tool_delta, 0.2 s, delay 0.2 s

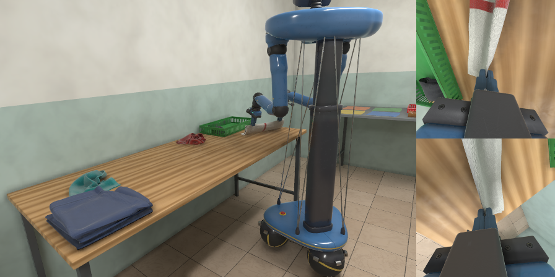R 575 415 2064, -14 95 26, -45 -30 84, 5. L 330 415 1932, -14 96 26, 45 30 -84, 4. Base. Camera 505, -1 26 97, 100 5 0

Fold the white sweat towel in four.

R500460514483500500502 L500540514518500500497 B500500500
